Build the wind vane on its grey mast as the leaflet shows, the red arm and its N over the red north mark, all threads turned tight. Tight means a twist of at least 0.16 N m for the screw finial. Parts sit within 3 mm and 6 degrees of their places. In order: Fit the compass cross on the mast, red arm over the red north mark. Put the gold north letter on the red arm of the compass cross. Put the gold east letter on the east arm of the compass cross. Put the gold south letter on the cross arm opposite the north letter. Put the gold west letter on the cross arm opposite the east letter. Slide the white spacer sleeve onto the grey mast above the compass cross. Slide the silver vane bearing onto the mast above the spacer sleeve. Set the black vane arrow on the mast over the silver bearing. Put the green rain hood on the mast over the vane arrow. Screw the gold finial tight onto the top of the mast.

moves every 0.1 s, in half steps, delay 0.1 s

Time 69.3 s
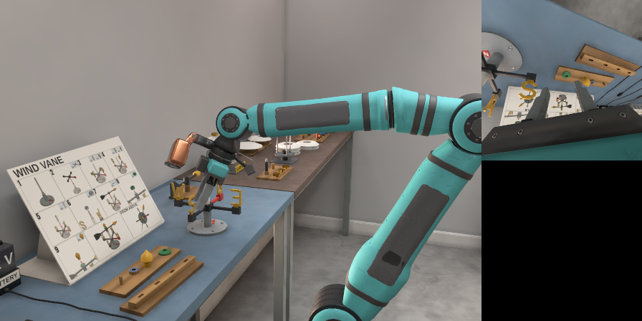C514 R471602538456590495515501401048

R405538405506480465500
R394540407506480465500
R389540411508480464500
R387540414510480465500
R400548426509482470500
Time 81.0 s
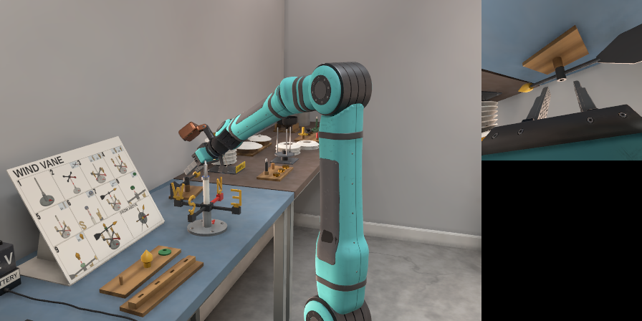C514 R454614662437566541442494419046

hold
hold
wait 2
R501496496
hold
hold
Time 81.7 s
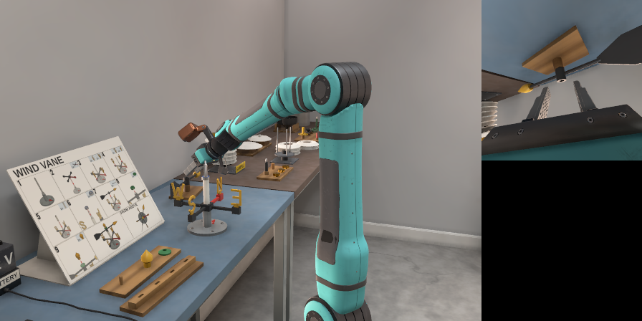C514 R454614661437566541442494419046

hold
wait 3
R487510508
R474524516
R466532520
R471528516
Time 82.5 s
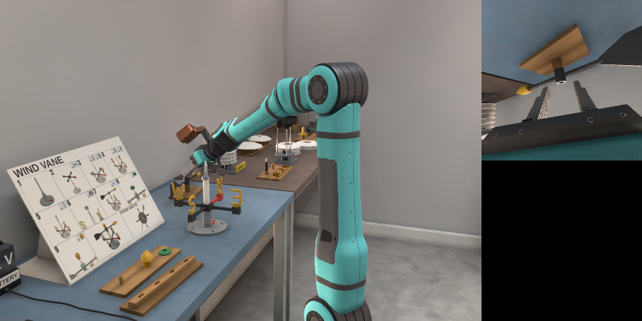C514 R451617663437566541442494419046

R484514508
R493504503
hold
hold
hold
R501498498500500500460
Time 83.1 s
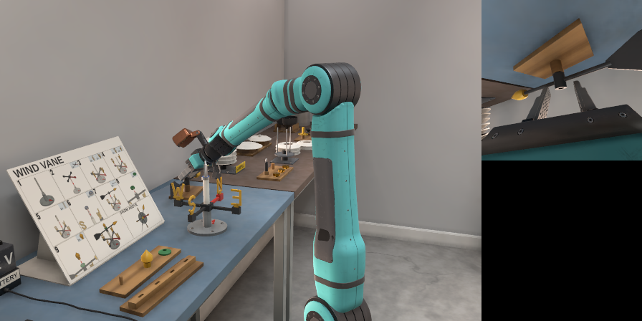C514 R448620665437566541442494419046

R501498498500500500460
R501498498500500500467
hold
R501484498
R501462498
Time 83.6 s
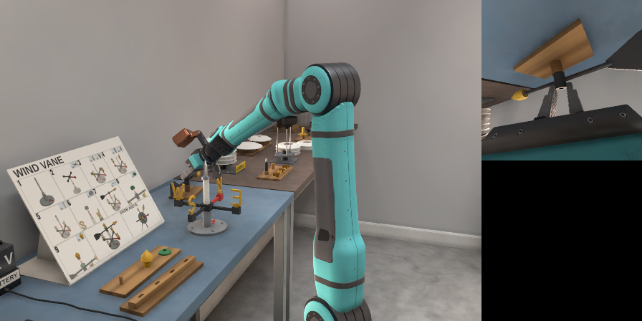C514 R448620665437566541442494419020

R501436496
R501416491
R507406473500496500500
R515400444503488500500
R524400414503482500500
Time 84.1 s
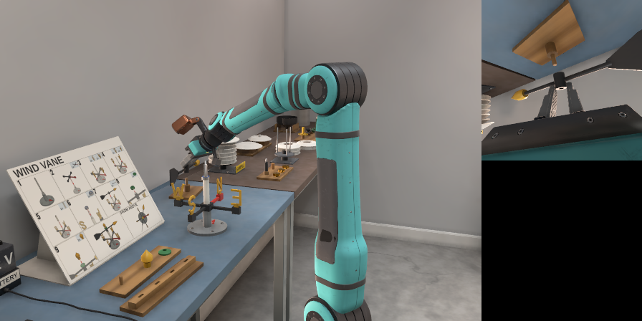C514 R449606663436566540443494418020

R529402391504476501500
R533406378503474500500
R534408374503474500500
R535410372503474500500
R536410371502474501500
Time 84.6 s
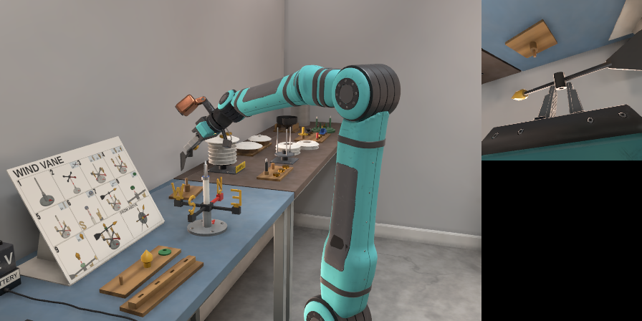C514 R454588643431565531456496410020

R535414368502472501500
R537418366502472501500
R537426362502470501500
R538436357502470501500
R540456354502468501500
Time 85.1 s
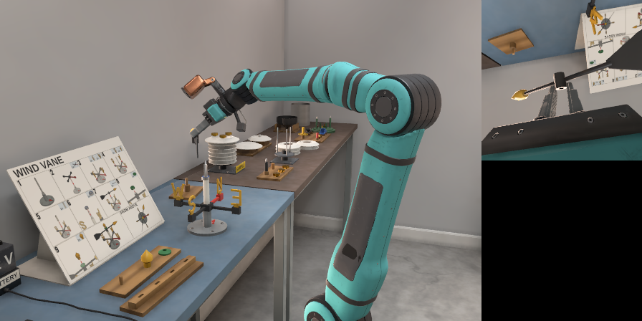C514 R463569612425565517477498403020

R543482351503468500500
R541510360502470501500
R534534380502474501500
R524546414500480500500
R513546450
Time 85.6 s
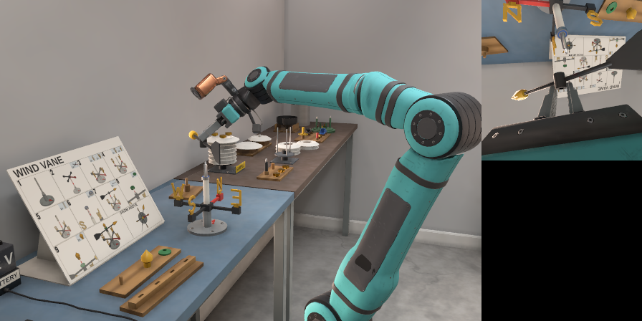C514 R471568583423564502497500400020

R505534479
R501520496
hold
R502500501
hold
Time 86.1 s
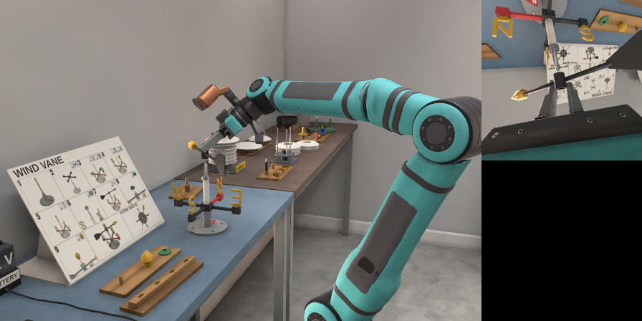C514 R472574579423564499501500400020

hold
hold
hold
R502498501
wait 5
R502508501
R502516501
R502522501499498502500
R502522501
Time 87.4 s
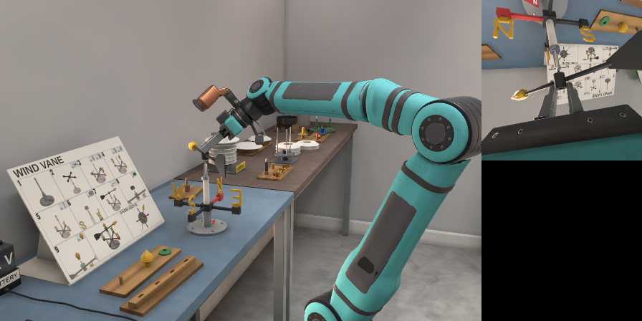C514 R472575579423564499501500400020

R502524501
R503530500
R503538500
R501544498
R501540498
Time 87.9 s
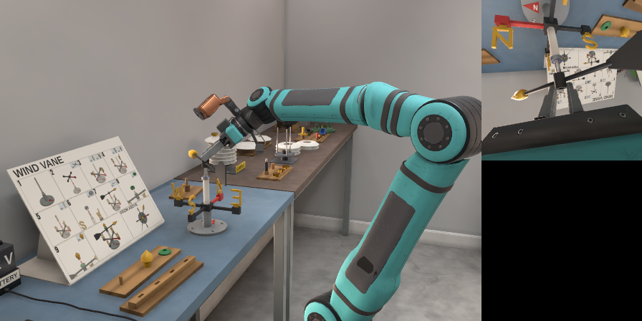C514 R472582580423564498502499400020

R500530500
R502516501
hold
hold
hold
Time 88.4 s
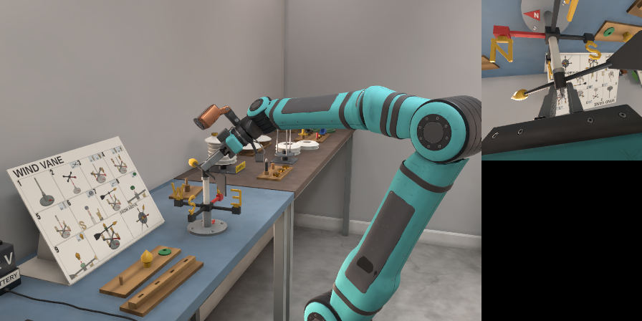C514 R472588580423564498502499400020

R501500498500500500536
hold
hold
hold
R504496501
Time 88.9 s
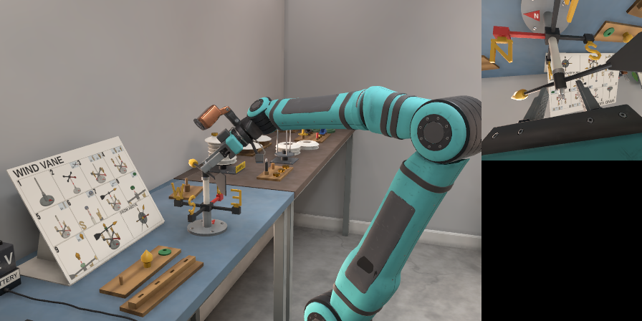C514 R472588579423564498502499400056

R519482501
R537468497500502500500
R548454478501508498500
R544454455501516498500
R522470442501520498500
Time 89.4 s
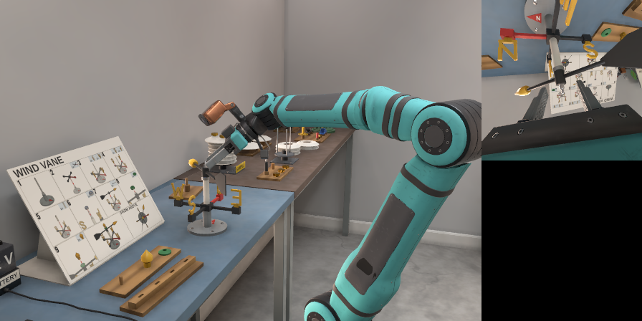C514 R477584579423564499500499400056

R497490439501522498500
R479506440500520497500
R470510442498520499500
R472510443498518499500
R472510446500518500500
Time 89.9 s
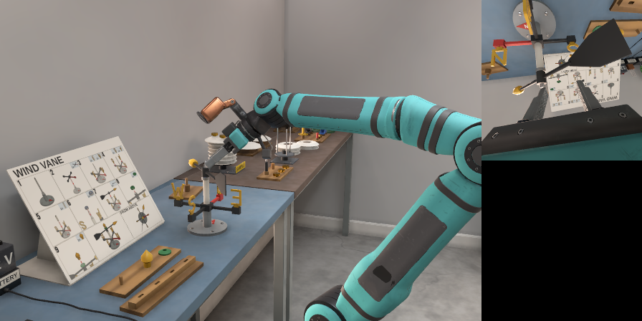C514 R477582566425566511485500401056

R474510447500518500500
R472510446500518500500
R472510446500518500500
R471508445500518500500
R471510445498518499500
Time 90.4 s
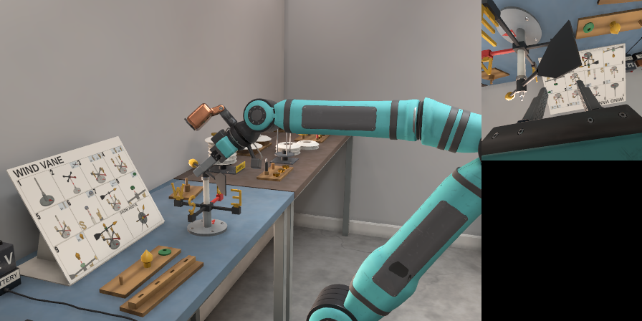C514 R471584555428566521472500404056

R471510445498518499500
R470514442498520499500
R469514441500520500500
R468520438500520500500
R463540434498522499500
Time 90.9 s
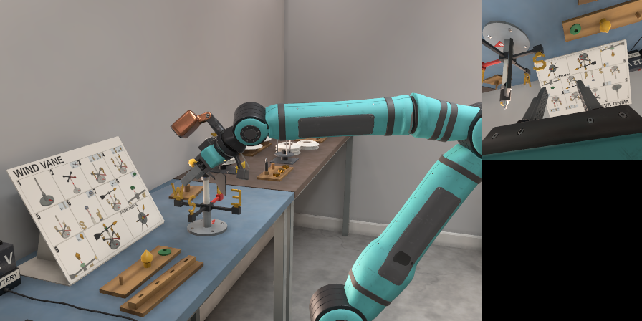C514 R465587542433567531458500409056

R457564430498526499500
R457584440498522499500
R464596457498516499500
R476598478498510499500
R483598493
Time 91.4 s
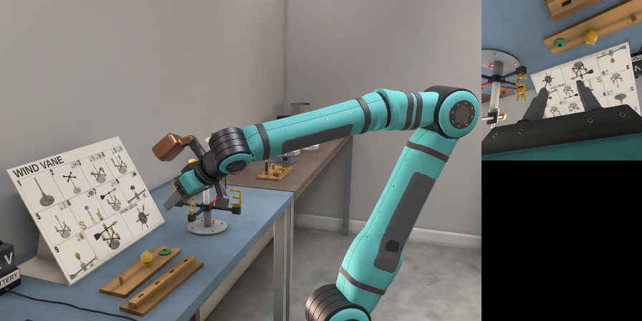C514 R458598530438567541445500416056

R486596502
R490592507
R493576507
R495556504
R497532500
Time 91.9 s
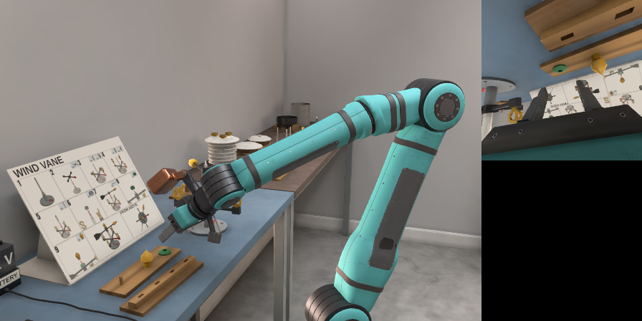C514 R454621530440568542442500418056

R500514500
hold
hold
hold
hold
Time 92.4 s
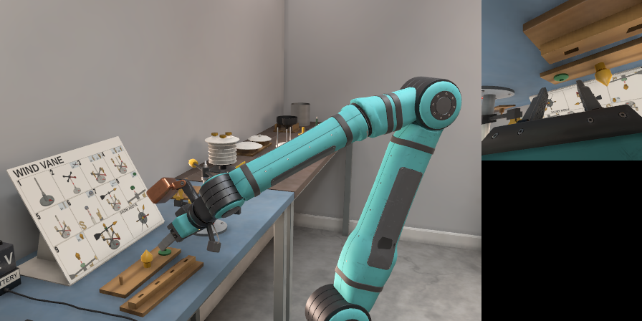C514 R453625530440568542443500418056

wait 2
R487514508
R476526517
R470534521
R473528517
R485518511
hold
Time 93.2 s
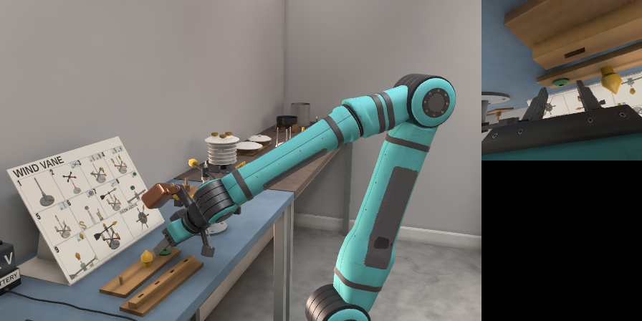C514 R449630533440568542443500418056

hold
hold
R501498498500500500460
R501498498500500500460
R501498498500500500460
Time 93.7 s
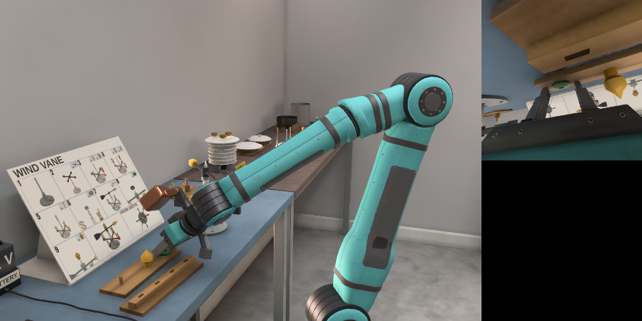C514 R448631534440568542443500418037

R500498500500500500490
R500494500500500500490
R502476501500500500490
R503452500
R507424505
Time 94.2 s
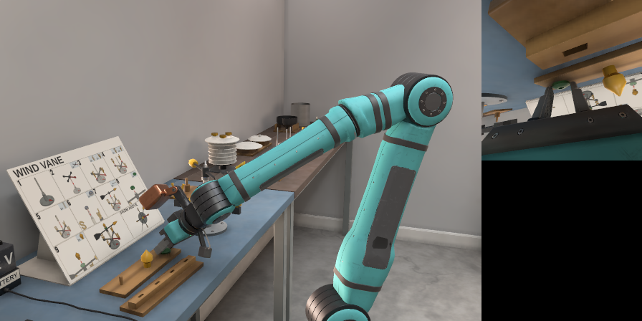C514 R448629534440568542443500418033

R511406513
R518388530
R525378545
R533372558500498500500
R538374564
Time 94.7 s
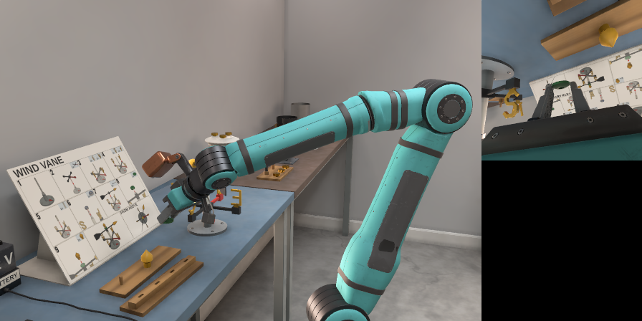C514 R451608539440568542443500418033

R543382575502498501500
R548394584
R550412592502498501500
R551428593
R550440592
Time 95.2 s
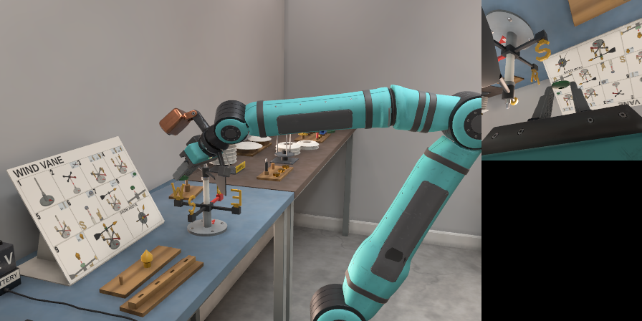C514 R460585556439568540445499417033

R550450592502500501500
R549458589
R547474585502498501500
R541488576
R527510551
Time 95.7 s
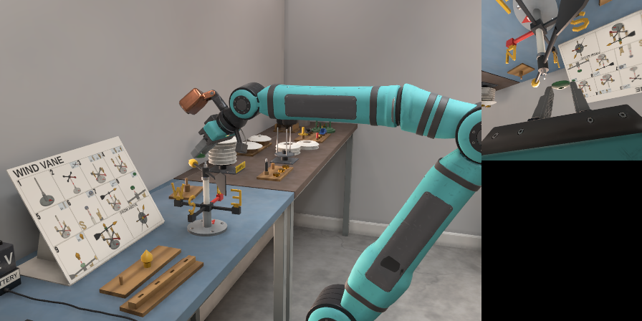C514 R470576575438568539446499416033

R515522528
R504522508
hold
hold
hold
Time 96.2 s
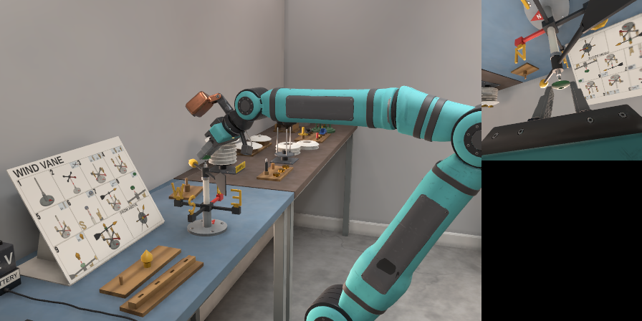C514 R473579580438567540446500416033

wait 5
R503508500
R503516500500500497500
R503524500
R500524500
R500524500
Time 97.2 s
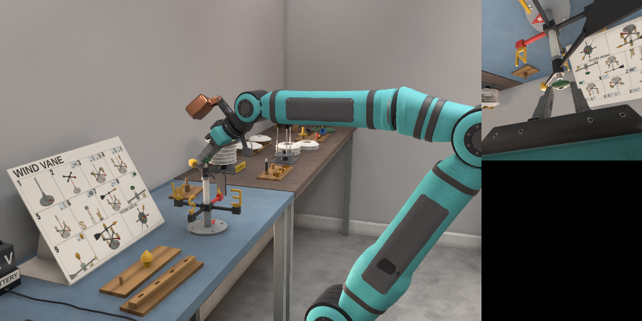C514 R473581580439568540446500416033

R500522500
R500516500
hold
hold
hold
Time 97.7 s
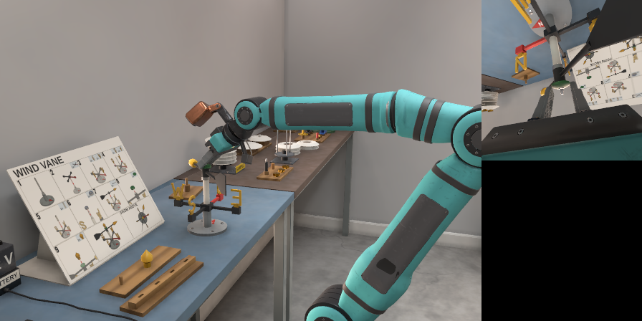C514 R473586580439568540446500416033

R501498498500500500517
hold
hold
hold
R508490496
R522474486
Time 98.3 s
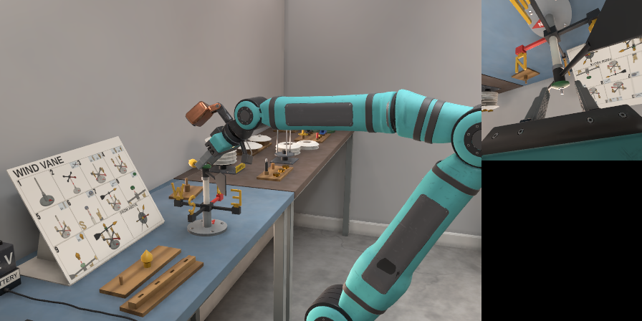C514 R473586580439568540446500416050

R530466462498494496500
R523468430494484488500
R497492402488470479500
R463524387483458468500
R436554383484450461500
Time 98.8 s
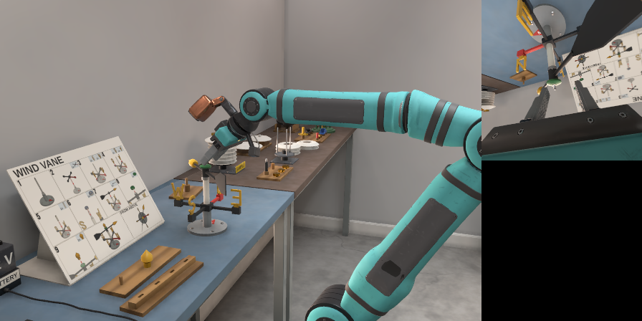C514 R477581570440573533452501412050

R421570380484446457500
R420572379487444456500
R421570380490444456500
R423570381494446454500
R424568382497446453500
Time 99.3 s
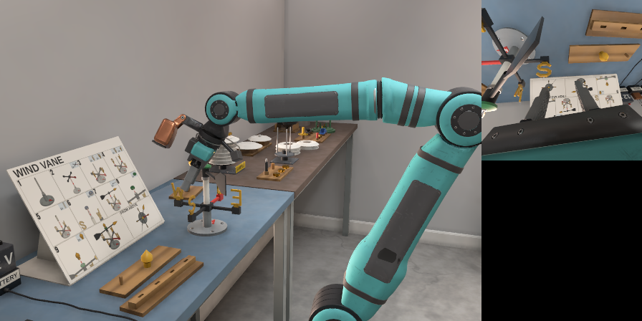C514 R462594545458590506488501401050

R425568385501446454500
R424568387505444455500
R431570397507450459500
R444574413507458466500
R463570442505472476500
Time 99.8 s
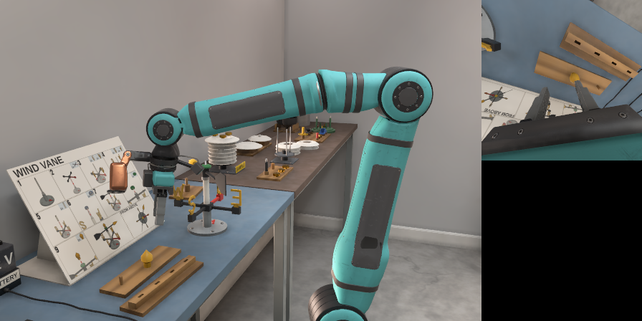C514 R446608521489599498527501404050

R482560467
R494540488
R500520497
R502506501
hold
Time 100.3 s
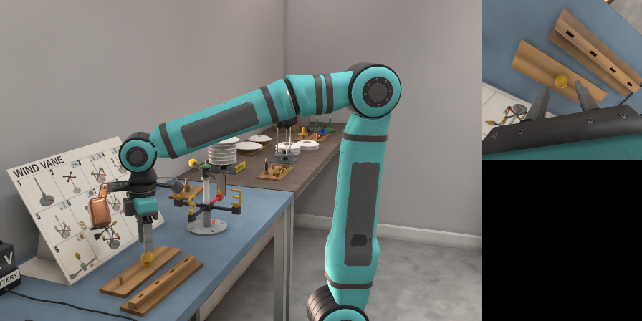C514 R442620514500600500539500408050

R502498501500498500500
hold
hold
hold
R503498500
hold
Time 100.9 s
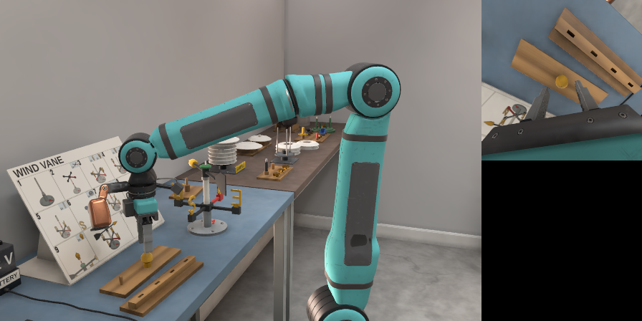C514 R441620514500600500540500408050

hold
R503514500
R503530500
R503544500
R502546501
R502538501
R502528501
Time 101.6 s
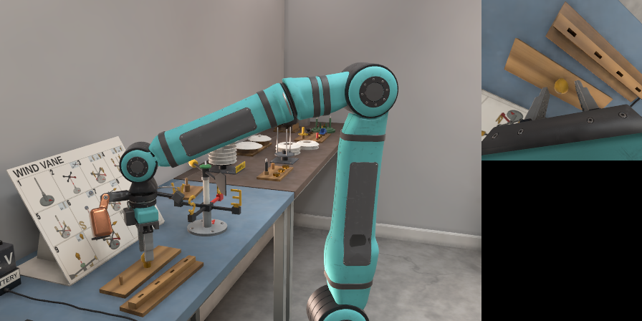C514 R441626514500600500540500408050

R503516500
hold
hold
hold
R502498501500500500460
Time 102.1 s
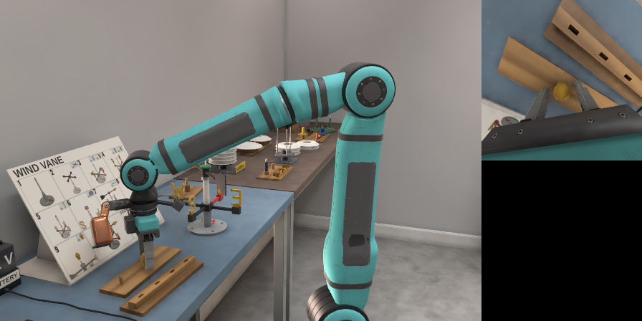C514 R442631514500600500540500408050

R502498501500500500460
R502498501500500500460
R503498500499500502490
R503494500499500502490
R503476500500500500490
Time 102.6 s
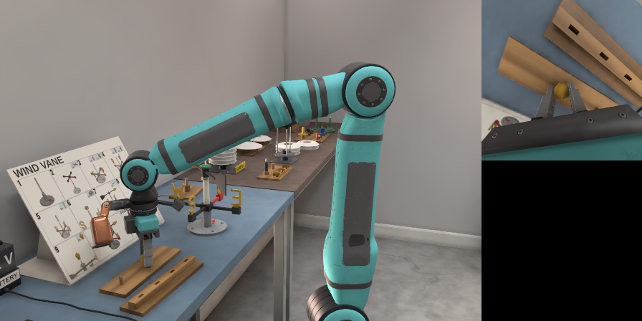C514 R441631514500600500540500408026

R503454502500498500500
R508428513500490500500
R516414529500478500500
R531410557500456500500
R545414581500434500500
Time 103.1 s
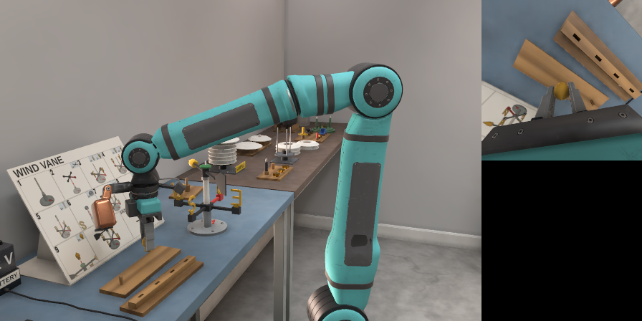C514 R443619516500600500547500412026

R553418602500418500500
R558418608500410500500
R559420611501408498500
R559420611503408500500
R557420612503410500500
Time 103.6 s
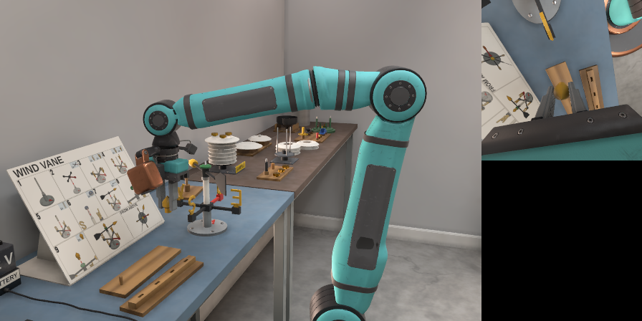C514 R454602538500600499589500455026

R559420611503410500500
R559420611503410500500
R559420611503410500500
R559420611503410500500
R557424610502412497500
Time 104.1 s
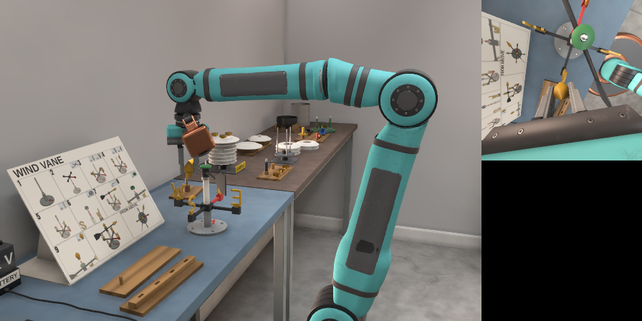C514 R465585561499600499598501520026

R551444598504420498500
R541468581504434498500
R527496551503458500500
R514516525
R505518506
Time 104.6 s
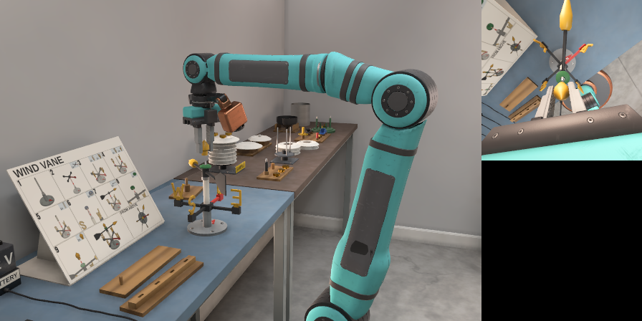C514 R474576578500600500577500563026

hold
hold
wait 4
R501508498
R501516498
R501522498
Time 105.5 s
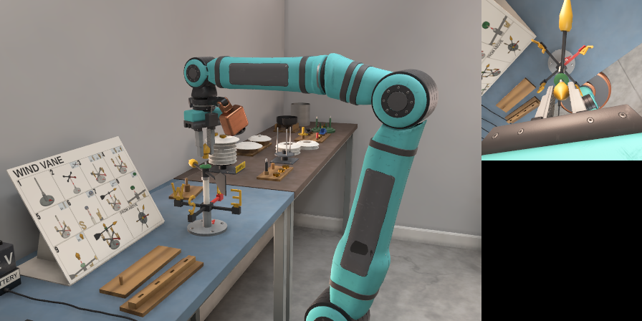C514 R474579579500600500576500565026

R500520500
hold
R503504500500502500500
R503504500500516500500
R503504500500538500500
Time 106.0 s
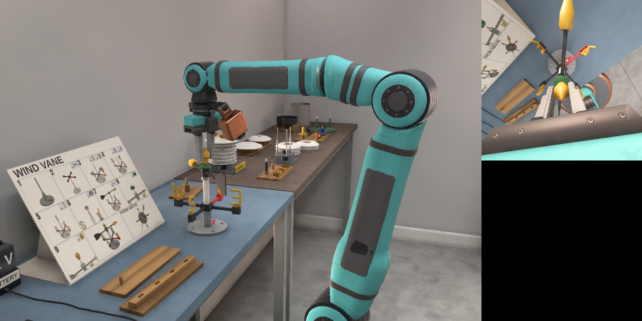C514 R474582579500600500576500565026

R501504498500574500500
R501504498500608500500
R501504498500630500500
R501504498500638500500
R500504500500638500500
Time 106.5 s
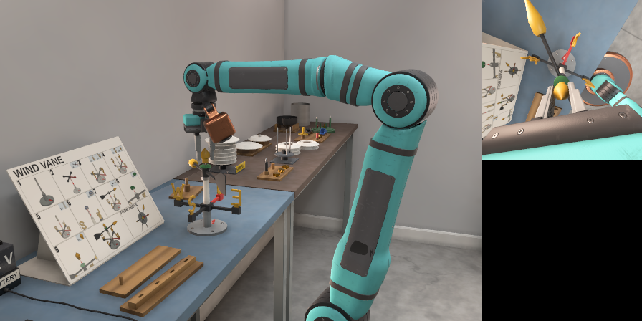C514 R474582579500600500597500525026

R500504500500640500500
R500504500500640500500
R500504500500640500500
R500504500500640500500
R500504500500640500500
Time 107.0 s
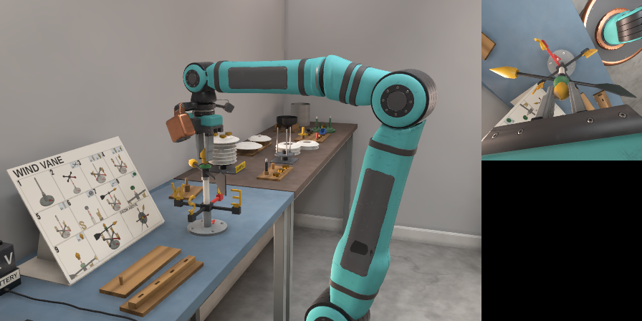C514 R474582579500600500564500423026

R500504500500640500500
R500504500500640500500
R502504501500640500500
R500504503500640500500
R500504503500640500500
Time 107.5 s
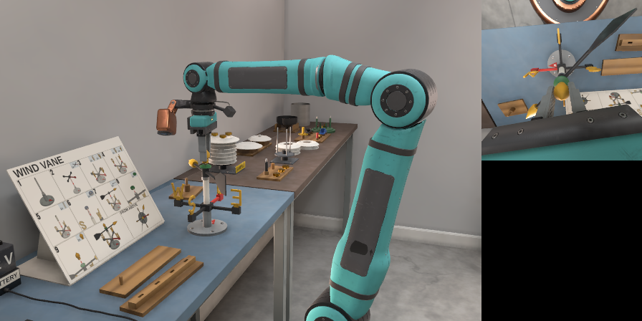C514 R474582579500600500468500405026

R502504501500640500500
R502504501500640500500
R502504501500640500500
R502504501500640500500
R502504501500640500500
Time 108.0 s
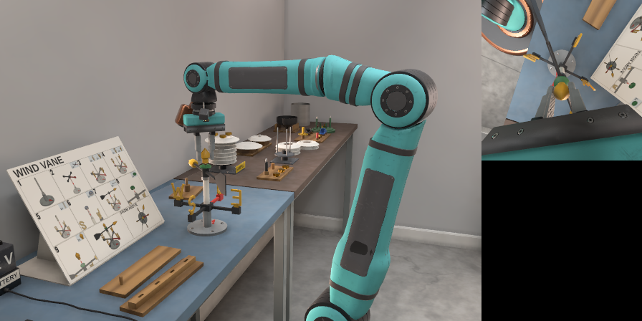C514 R474582580500600500402500479026

R502504501500640500500
R502504501500640500500
R502504501500640500500
R503504500500640500500
R503504500500640500500
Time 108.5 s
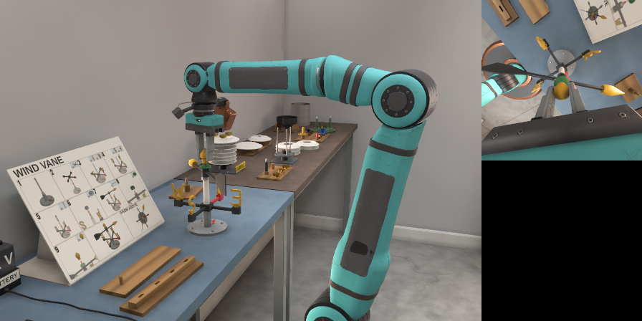C514 R474582580500600500424500565026

R503504500500640500500
R503504500500638500500
R503504500500606500500
R503504500500562500500
hold
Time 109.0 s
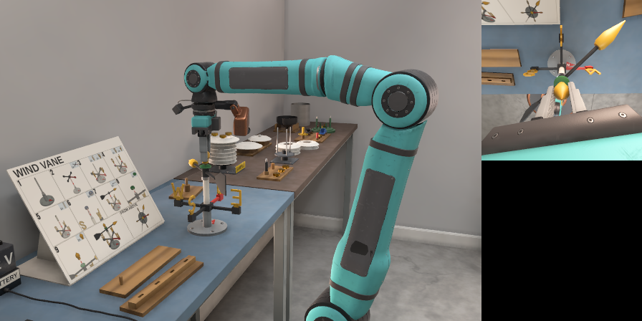C514 R474582579500600500523500597026

hold
hold
R503504500500484500511
R503504500500462500500
R503504500500426500500
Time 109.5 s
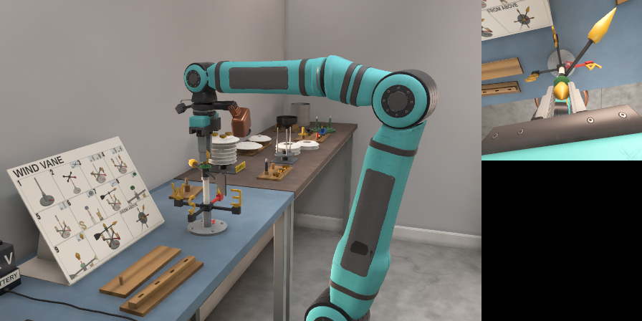C514 R474582579500600500531500595027

R503498500500396500500
R503496500500374500500
R500496500500366500500
R501498498500364500500
R501498498500364500500
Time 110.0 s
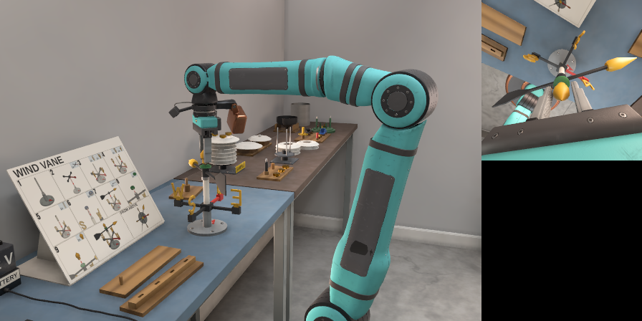C514 R474583580500600500459500591037

R503498500502364501500
R503496500502364501500
R501496498502364501500
R501498498500364500500
R501498498500364500500
